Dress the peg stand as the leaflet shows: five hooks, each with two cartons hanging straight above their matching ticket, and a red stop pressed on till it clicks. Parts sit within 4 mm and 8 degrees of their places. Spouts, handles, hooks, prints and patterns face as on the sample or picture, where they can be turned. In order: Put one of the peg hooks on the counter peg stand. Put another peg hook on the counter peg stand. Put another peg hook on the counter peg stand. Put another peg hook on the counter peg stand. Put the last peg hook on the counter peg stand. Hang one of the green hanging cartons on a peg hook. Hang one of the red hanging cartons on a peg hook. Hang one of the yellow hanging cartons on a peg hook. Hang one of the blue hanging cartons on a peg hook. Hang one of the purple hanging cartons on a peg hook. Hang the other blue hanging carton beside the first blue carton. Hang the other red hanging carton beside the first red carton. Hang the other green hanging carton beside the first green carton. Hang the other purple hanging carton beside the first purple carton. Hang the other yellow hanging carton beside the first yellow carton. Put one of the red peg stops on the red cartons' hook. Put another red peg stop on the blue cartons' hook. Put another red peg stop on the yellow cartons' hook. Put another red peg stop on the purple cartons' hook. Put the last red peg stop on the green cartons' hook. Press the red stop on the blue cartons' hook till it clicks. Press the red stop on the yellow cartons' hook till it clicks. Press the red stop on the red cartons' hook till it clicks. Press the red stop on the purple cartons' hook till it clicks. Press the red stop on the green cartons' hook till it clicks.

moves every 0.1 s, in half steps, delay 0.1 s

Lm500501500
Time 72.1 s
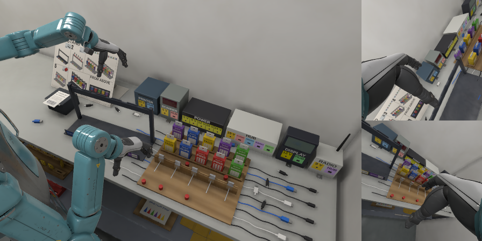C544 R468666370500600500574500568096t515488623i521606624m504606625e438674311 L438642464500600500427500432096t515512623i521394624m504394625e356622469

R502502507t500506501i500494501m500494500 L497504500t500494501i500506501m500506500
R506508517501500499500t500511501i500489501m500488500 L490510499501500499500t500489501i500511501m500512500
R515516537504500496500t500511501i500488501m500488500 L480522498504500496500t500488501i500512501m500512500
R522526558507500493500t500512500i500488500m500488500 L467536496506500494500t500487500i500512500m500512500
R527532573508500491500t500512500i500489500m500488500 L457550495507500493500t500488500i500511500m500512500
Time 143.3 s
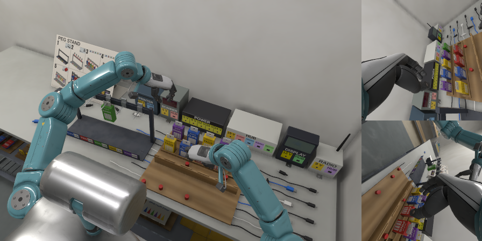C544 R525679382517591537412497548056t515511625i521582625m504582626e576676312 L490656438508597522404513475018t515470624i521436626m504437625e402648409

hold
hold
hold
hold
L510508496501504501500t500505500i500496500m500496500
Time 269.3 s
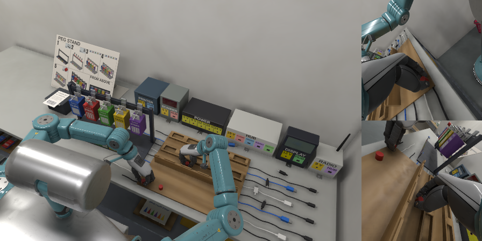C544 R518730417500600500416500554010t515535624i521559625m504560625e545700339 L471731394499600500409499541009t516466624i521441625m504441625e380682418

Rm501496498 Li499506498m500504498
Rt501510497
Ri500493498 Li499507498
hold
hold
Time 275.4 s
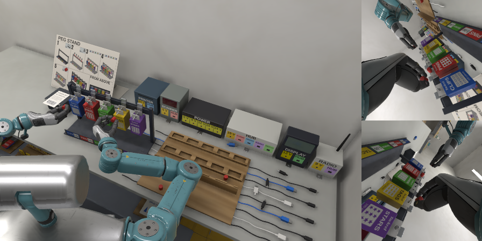C544 R438685435534505594407491534009t516535625i522559625m504559625e513699379 L382686453536504593407512535009t515466624i521442625m504441626e311703357

R495516523517502497500 L495516540517502497500e537534522
R505512530 L505514538510500498500e534518525
R509508525503500500500t499510497m500497499 L510506530
R506504517 L507504518
R503502508
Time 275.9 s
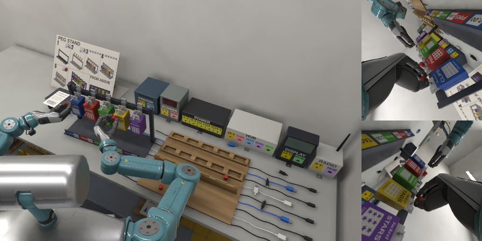C544 R438688440535497594407489535009t515535625i522559625m504560625e514702378 L383688461536495593408510537009t515466624i521442625m504441626e319708362

hold
Lt502490497
hold
hold
L501500501
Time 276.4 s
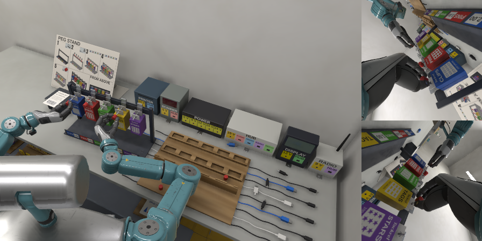C544 R438688441535497594407489534009t515535625i522559625m504560625e514702378 L383688461536496593407510537009t516466624i521442625m504441626e319708362

R501500501501500499500 L500498503
R501502504 L501498504
R503502506503502497500 L503498506501500499500
R503502508 L504498507
R503502508 L503498508
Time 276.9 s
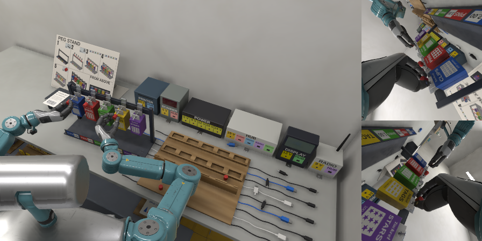C544 R439688442536495593407490535009t515535625i522559625m504560625e514702378 L383688463536495593408510537009t516466624i521442625m504441626e320708363

R503500508 L504498510
R504500510 L504500510
R504500513e503492503 L504500510
R503500511t501510496m500496498e503492503 L503500508
R502500507 L502500507
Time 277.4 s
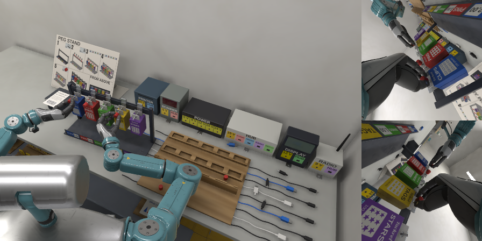C544 R440688445536495593407490535009t515535625i522558625m504560625e515700378 L384688465536495593408510537009t516466624i521442625m504441626e322708365

R501500504 L501500504
hold
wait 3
Rt501505499i499497499m500498499 Lt500495499i500503499m500502500
Rt499500500i500499500m500499500 Lt500501500i500501500m500501500
Rt500499500i500501500m500501500 Li500499500m500499500
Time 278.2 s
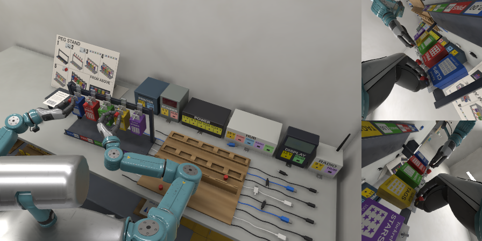C544 R440688445536495593407490535010t515535624i521559625m504560625e515700378 L384688466536495593408510537009t516466624i521441626m504441626e323708365

Rt500499500i500502500m500502500 L500500503t500501500i500498500m500498500
Rt500498500i500503500m500503500 Lt500501500i500497500m500497500
Rt500498500i500503500m500503500 Lt500503500i500497500m500497500
Rt500495500i500505500m500505500 Lt500506500i500494500m500493500
Rm500503500 Lt500504500m500495500
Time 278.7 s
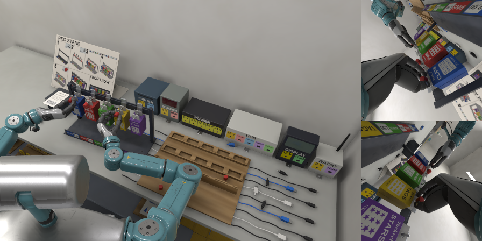C544 R440688445536495593407490535016t515532624i522562625m503563625e515700378 L384688466536495593408510537016t516469625i521438626m504438626e323708366

Li500497500
Rm501500500 Lm500500499
R499500496 L499500496
R497500492 L497500492
R493498479 L494500477
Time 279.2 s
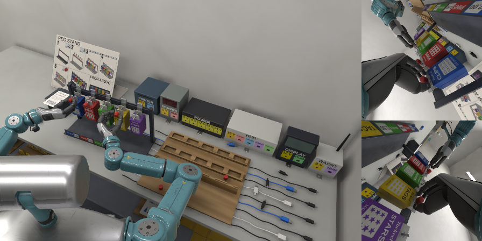C544 R440688445536495593407490535023t515528624i522566625m504566625e515701378 L384688465536495593407510537023t516472625i521434626m504434625e322708365

R489498462497500500500 L489500459497500500500
R495496456492498500500 L492500442492500503500
R506490462483494500500 L502498432483500506500e437462456
R524486473473490499500 L516498426475500509500
R534484482466488498500 L526498427466498512500
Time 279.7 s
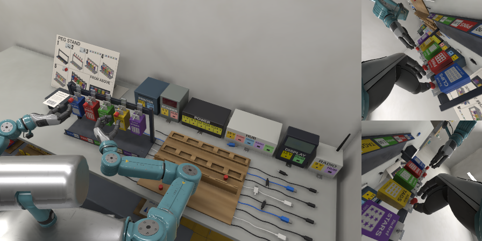C544 R439687436533503594406493533023t515528624i522566625m504566625e518698378 L383688452536504593407511535023t516472625i521434626m504434625e309701355

R538482489463488498500e554442491 L531498427462498513500
R541480492462486499500 L530498429461498512500
R542480494462486499500 L530498429459500511500
R541482492462486499500 L531500430459500511500
R539482494462488499500 L533500432461498512500
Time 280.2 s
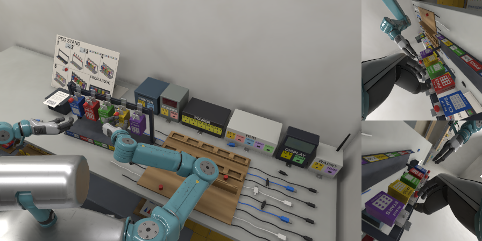C544 R449683433521534592402504521023t515528624i522566625m504566625e531684373 L391689432532539587405511530023t516472625i521434626m504434625e302682352

R539482494462488499500 L533500432461498512500
R539482494462486499500 L530500437462498511500
R538484495462488499500 L525500446469498509500e507476515
R530486495470490499500 L516500463477498506500e506480511
R518492495480492500500 L510500481489500503500
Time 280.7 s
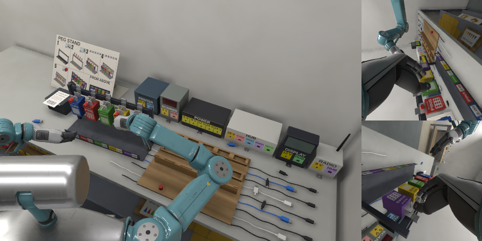C544 R460679431512563577401509508023t515528624i522566625m504566625e537675370 L398690416525566571404510524023t516472625i521434626m504434625e303675355

R510496498489496500500
L501500499
hold
hold
hold
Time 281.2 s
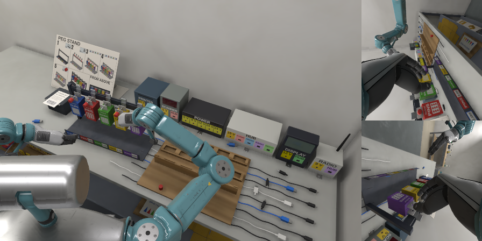C544 R461679430510568573401510505023t515528624i522566625m504566625e537674369 L399690414524568569403510524023t516472625i521434626m504434625e304675356

B501498496
B504492484
B507484468
L507500501499500501500 B510477453
B512471442
B514467435
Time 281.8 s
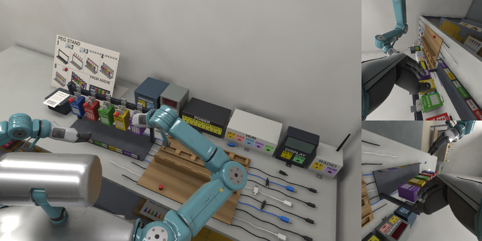C544 R484679429518568571402510516023t515528624i522566625m504566625e557674358 L421690420532569565407510535023t516472625i521434626m504434625e324675376

B514465432
B514466434
B512470441
L497500500 B510476451
B507483465
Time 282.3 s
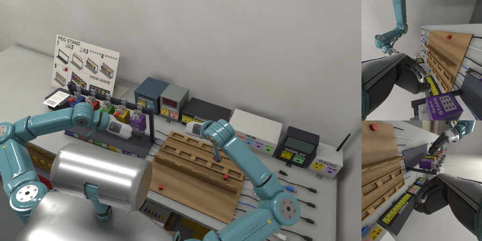C544 R535679417534568565408509539023t515528624i522566625m504566625e587675331 L471690423546569556418509556023t516472625i521434626m504434625e365675403

B504491481
hold
hold
hold
hold
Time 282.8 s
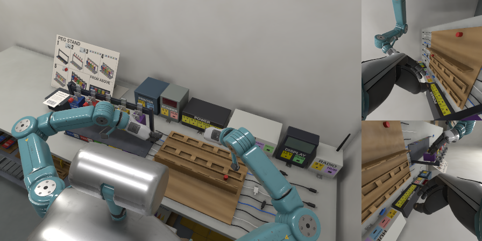C544 R544679413538568563410510543023t515528624i522566625m504566625e590675327 L480690422549569554421509560023t516472625i521434626m504434625e371675406

hold
hold
hold
R504506499496498501500t501502500i499499500 L501504493497500503500t500498499i500502499
R508516494490496504500t501506499i499497499m500499500 L505510483492500509500t500494499i500504499m500501500
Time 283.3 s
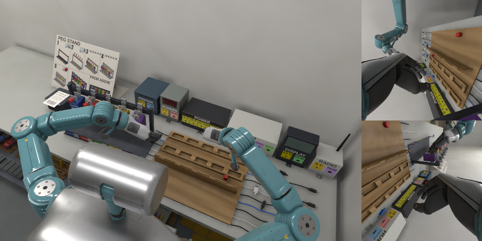C544 R545679412537569563410510543022t515528624i521566625m504566625e590675327 L481690422548570553421509560022t516472624i521434625m504434625e371675406

R517530491480494509500t500501500i500499500m499500500 L511518472483500514500t500499500i500501500m500499500
R522540488472490512500t500504499i500498500m500499500 L515526459476498519500t500496500i500502500m500501500
R525546488468488513500t500498500i500500501m500499500 L516532452473498522500t500494498i500504499m500503499
R524550487465486513500t500502500i500499500 L517534447474498524500t500491497i500506498m500504499
R525552485465486513500t500498500i500501500 L517534447472498526500t500502500i500499500m500499500
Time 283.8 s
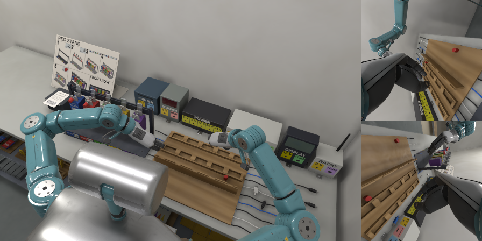C544 R550690409524585546406509532018t515531624i521564626m504565625e591678326 L484698410534586538418507557010t516464622i521440624m504437624e380673411

R527550487465488513500t500498501 L517534447471500525500t499506502i500496501m500500501
R527550487465488513500 L517536447471500525500
R525552488465488513500 L517536447471498525500
R524554487465488513500i500499500 L519536449471498525500e553498515
R525554488466488512500 L518538450472498523500
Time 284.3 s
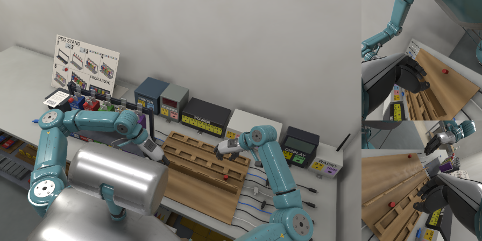C544 R556705404508598518402504518020t515529625i521564625m504564625e588682330 L488708396512598514417503555018t515470624i521436625m504436625e394673416

R521552490470488510500 L513540457478500520500
R517554491475492509500 L511542469482500516500
R511552494485496505500 L507544481489500509500
R506548497493498502500 L503542491
R501536499 L500532497
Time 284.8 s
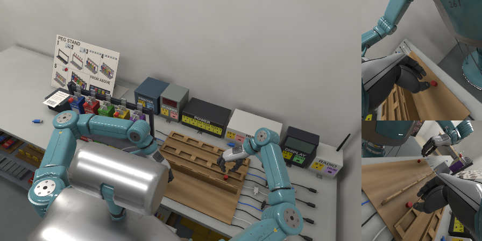C544 R559719401500600500401500511020t515529625i521563625m504564625e585687334 L490719388500600500416500555018t515470624i521436625m504436625e401678417

R500524500500500500500 L500520500
L500510500
hold
hold
hold
hold
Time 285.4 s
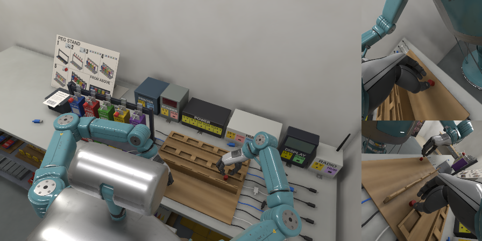C544 R559722401500600500401500511020t515529625i521563625m504564625e585688334 L490722388500600500416500555018t515470624i521436625m504436625e401679417

hold
hold
R499500501
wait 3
R500502500 L500502500
R500504500 L500504500
R500508500 L500508500499498501500
R500510500 L500510500
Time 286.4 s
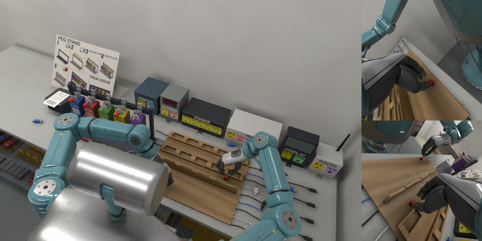C544 R559722401500600500401500511020t515529625i521563625m504564625e585688334 L490722388500600500416500555018t515470624i521436625m504436625e401680417

R500512500 L499512499
R500512500 L499512499
R500512500e503500497 L500512500
R500512500e503498497 L500510500
R500512500 L500510500
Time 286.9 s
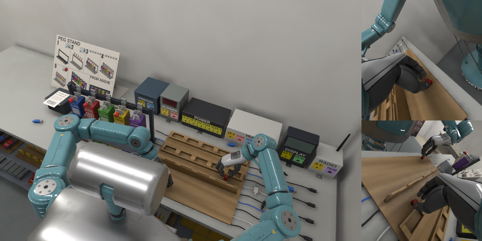C544 R559725401500600500401500511020t515529625i521563625m504564625e585689334 L489725387500600500416500554018t515470624i521436625m504436625e401682417

R500512500 L500512500
R500512500 L500514500
R500512500 L500512500
R500512500 L500512500
R500512500 L500512500
